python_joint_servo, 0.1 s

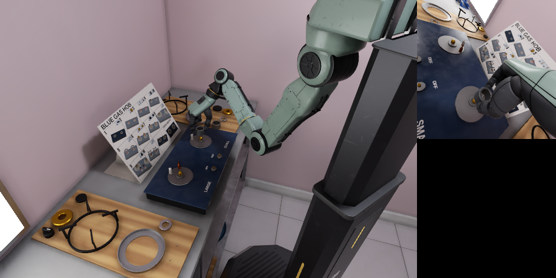R joints 4 19 100 39 -109 -67, 569 92 132, 0 0 -100, 19 98 0, 21, tips 20 28 148, 20 82 150, 9 54 75, -13 51 67. Torso joints 687. Base. Camera -322 630 865, 66 -44 -61, -54 -84 1
arm.servo_j([0.068, 0.331, 1.746, 0.682, -1.897, -1.161])
arm.gripper.move(0.021)
arm.move_thumb(0.020, 0.028, 0.148)
arm.move_index(0.020, 0.082, 0.150)
arm.move_middle(0.009, 0.054, 0.075)
arm.move_ring(-0.013, 0.051, 0.067)
torso.move(0.687)
base.move(0.000, 0.000, 0.000)

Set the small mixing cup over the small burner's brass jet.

arm.servo_j([0.069, 0.323, 1.727, 0.682, -1.886, -1.170])
arm.gripper.move(0.006)
arm.move_thumb(0.020, 0.041, 0.146)
arm.move_index(0.022, 0.069, 0.147)
